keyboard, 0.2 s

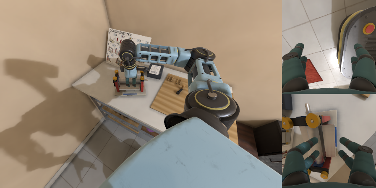R -54 412 431, 0 98 21, -6 21 -98, 49, tips 19 -33 131, 19 32 131, -19 32 131, -19 -33 131. L -236 982 -250, 0 100 0, 72 0 70, 112, tips 19 66 131, 19 -66 131, -19 -66 131, -19 66 131. Base. Head -44 52. Camera 1355, 0 78 62, 100 0 0

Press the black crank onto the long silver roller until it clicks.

R> d32 r9 k1 e14 x2 thumb 0 2 0 index 0 -2 0 middle 0 -2 0 ring 0 3 0
